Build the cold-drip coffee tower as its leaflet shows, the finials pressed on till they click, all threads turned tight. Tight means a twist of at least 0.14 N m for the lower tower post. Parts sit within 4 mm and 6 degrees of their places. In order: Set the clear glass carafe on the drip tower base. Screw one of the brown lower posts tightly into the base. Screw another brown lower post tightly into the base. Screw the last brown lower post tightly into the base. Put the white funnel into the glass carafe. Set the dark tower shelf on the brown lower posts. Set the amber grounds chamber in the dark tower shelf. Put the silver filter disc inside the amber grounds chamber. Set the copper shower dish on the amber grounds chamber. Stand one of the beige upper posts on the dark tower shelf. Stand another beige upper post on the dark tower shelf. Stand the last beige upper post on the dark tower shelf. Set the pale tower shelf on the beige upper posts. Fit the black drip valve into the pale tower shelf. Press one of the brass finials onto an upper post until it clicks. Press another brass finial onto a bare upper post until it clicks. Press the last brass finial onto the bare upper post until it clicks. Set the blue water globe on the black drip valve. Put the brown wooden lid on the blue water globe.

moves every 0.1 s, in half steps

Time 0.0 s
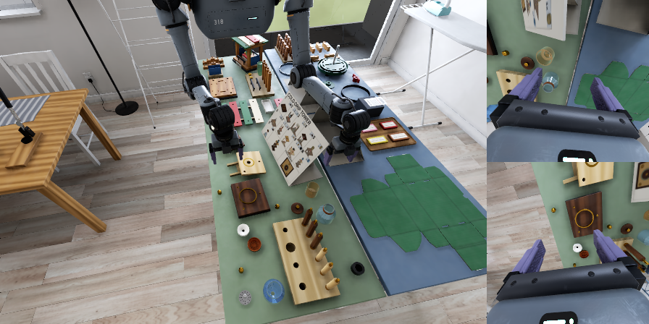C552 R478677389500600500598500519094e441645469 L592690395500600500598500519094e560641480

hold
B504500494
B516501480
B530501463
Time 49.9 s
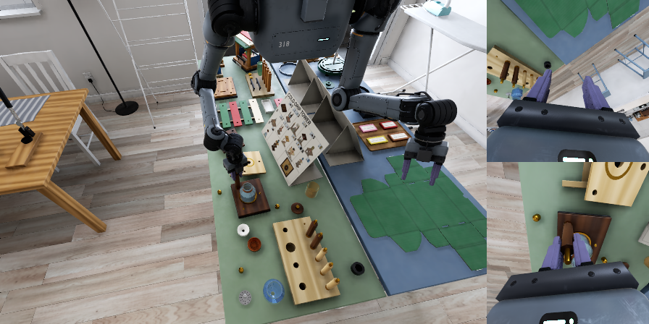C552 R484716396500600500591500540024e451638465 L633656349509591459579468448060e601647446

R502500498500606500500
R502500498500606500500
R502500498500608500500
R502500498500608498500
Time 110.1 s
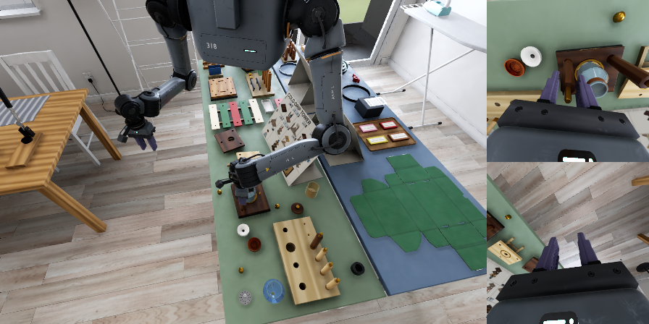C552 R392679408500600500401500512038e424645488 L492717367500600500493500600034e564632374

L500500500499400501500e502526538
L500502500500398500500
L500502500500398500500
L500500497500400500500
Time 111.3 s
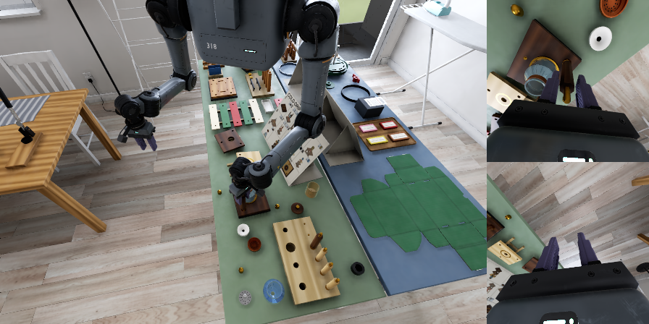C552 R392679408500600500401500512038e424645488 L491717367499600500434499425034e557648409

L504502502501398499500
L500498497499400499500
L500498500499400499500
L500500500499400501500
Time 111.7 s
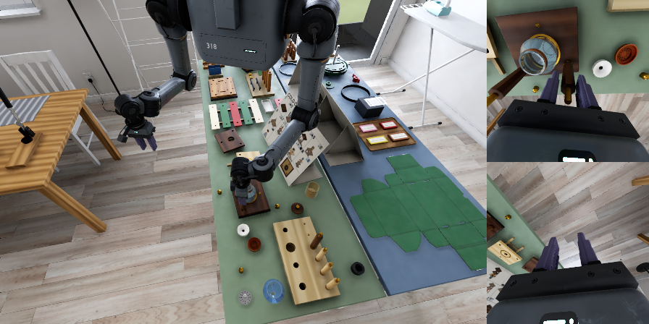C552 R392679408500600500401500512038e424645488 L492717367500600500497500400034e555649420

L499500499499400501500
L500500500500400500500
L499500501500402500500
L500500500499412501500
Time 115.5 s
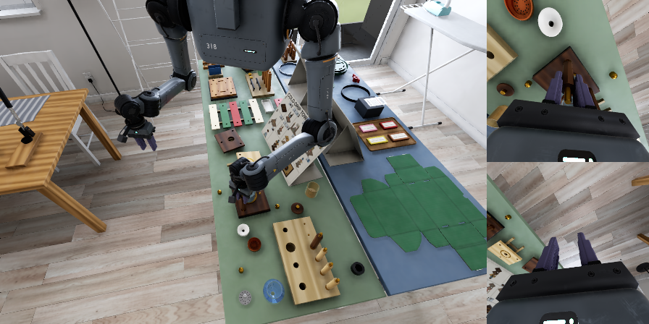C552 R392679408500600500401500512038e424645488 L492717366499600500422500563024e562643394

L501500501499600499500
L501500501499600499500
L503500500499600499500e508480461
L503500500499600499500
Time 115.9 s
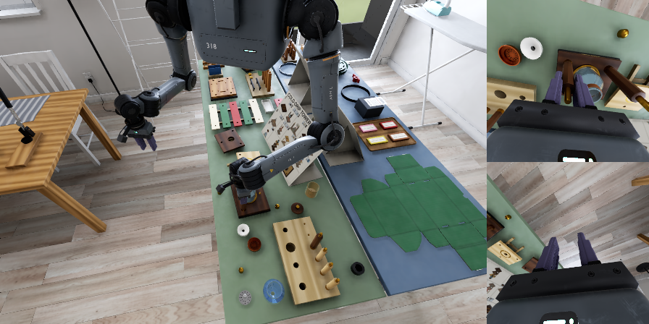C552 R392679408500600500401500512038e424645488 L491717366499600500489500599024e564638384

L503500500499600499500
L501500499499598499500
L500500500499588499500e499466448
L500500500499566499500e497460443
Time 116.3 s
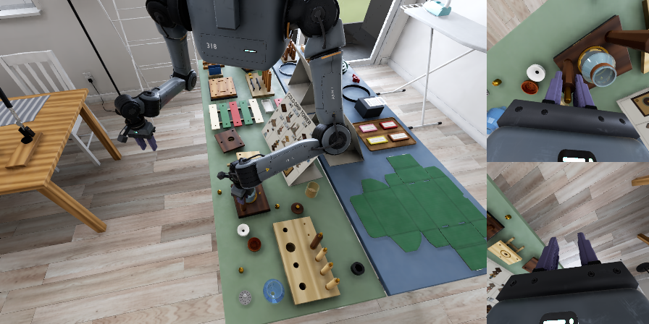C552 R392679408500600500401500512038e424645488 L492717366500600500554500584025e564632374

L500500500499542501500e497468457
L499500501499520501500
L499500501
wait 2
L499500501500502500518
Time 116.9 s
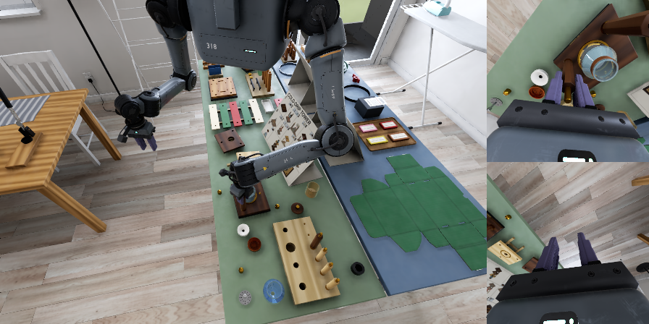C552 R392679408500600500401500512038e424645488 L492717366500600500564500577024e564628369

hold
hold
hold
hold
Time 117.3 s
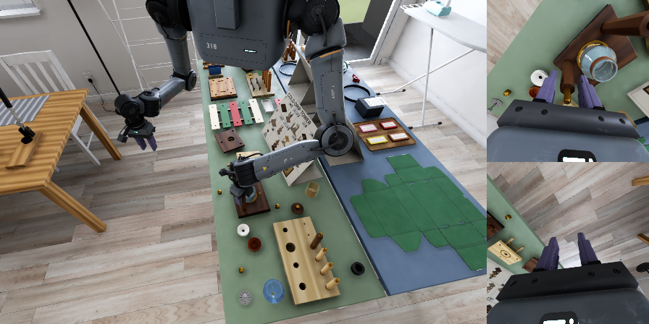C552 R392679408500600500401500512038e424645488 L492717367500600500565500576042e564628369

hold
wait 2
L500500500500494500500
L500500500500476500500
L500500500500452500500
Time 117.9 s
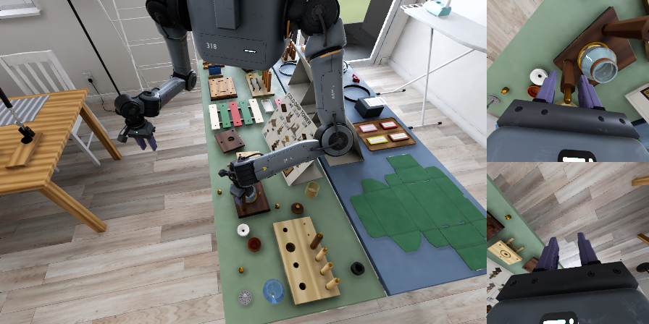C552 R392679408500600500401500512038e424645488 L492717366500600500558500581042e564629369

L500500500500426500500
L501500501500406500500
L500500500500398500500
L500502500500396500500e502524538
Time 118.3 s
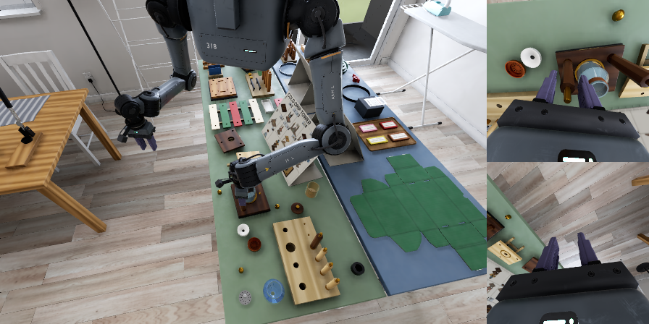C552 R392679408500600500401500512038e424645488 L492717366500600500495500600042e564633375

L500502500500396500500
L501500501500396500500
L499500499499396501500
L500500500499398501500e495526545
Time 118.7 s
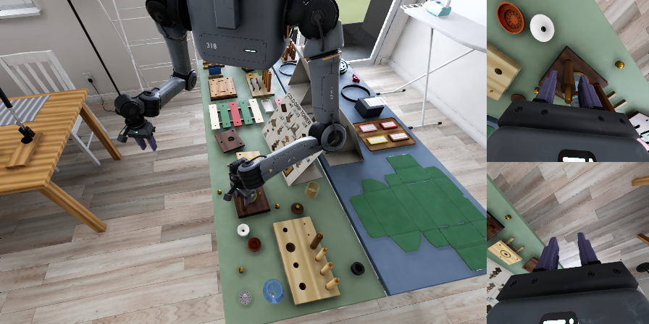C552 R392679408500600500401500512038e424645488 L492717366500600500424500566042e564638383

L500500500500398500500
L500498500500396500500
L500496500500396500500
L499494501500406500500e482522551
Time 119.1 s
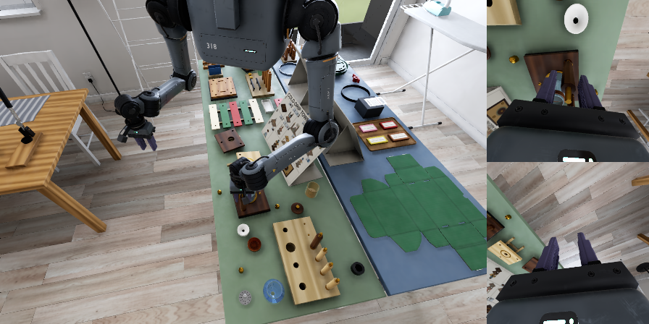C552 R392679408500600500401500512038e424645488 L492717366500600500400499491042e562643393

L500490500500434500500
L496486498499456501500e470520559
L499486499500462500500e454524587
L501490504501462499500e453518582
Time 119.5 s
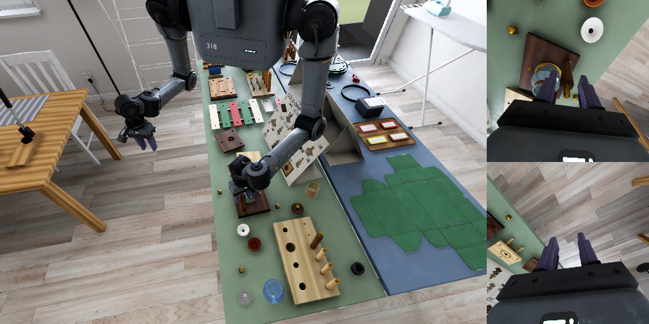C552 R392679408500600500401500512038e424645488 L491714366499600500413499451042e555648408

L501488501499462499500e464510567
L500476497499442499500e463506582
L501462501500414500500e464500592
L501456504500400500500
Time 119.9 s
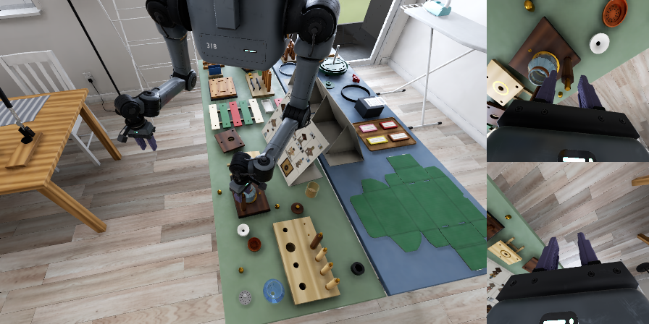C552 R392679409500600500401500512038e424645488 L492709367499600500445500416042e545649426

L501458499500400500500
L499468499500420500500
L497478500500444500500
L500488500499470499500
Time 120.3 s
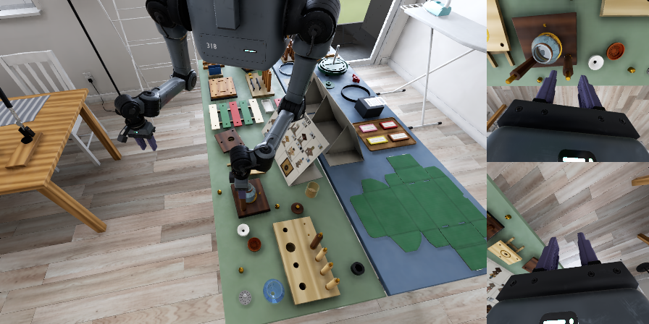C552 R392679408500600500401500512038e424645488 L492702367500600500504500400042e542648434

hold
hold
L497500500
hold
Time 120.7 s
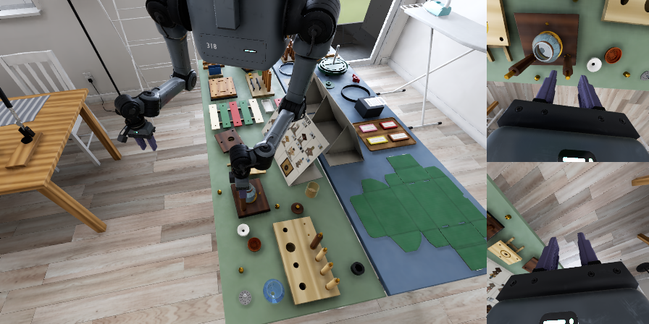C552 R392679408500600500401500512038e424645488 L492701367500600500508499400042e543648434

hold
B499502503
B495512515
B489526532
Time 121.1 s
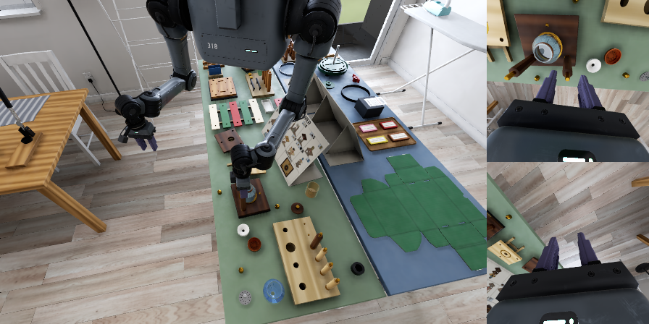C552 R394678407500600500401500510038e426645487 L494701367500600500510500400042e546648435

L510500499500500500500 B482538547
B478545556
B478547558
B481542552
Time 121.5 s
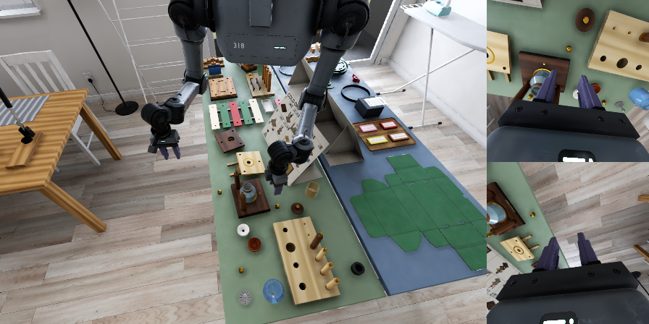C552 R424679394500600500400500494038e441645478 L530701371500600500526500403042e568648446

L497500499 B485532540
B492518523
B497508510
B498512515
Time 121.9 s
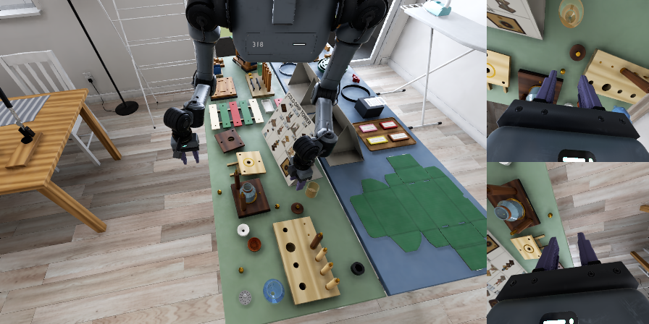C552 R440679389500600500401500485038e450645475 L548701375500600499534500406042e579648454

B496527532
B494542548
B492550556
B491551558
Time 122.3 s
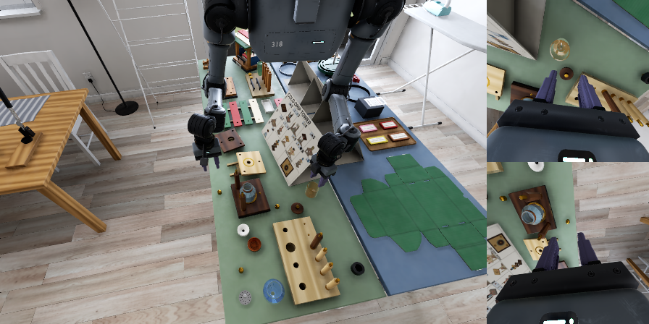C552 R466679380500600500404500473038e465645466 L575701380500600499546499411042e596648462

B492546552
B494534538
R496498499 B497518521
hold
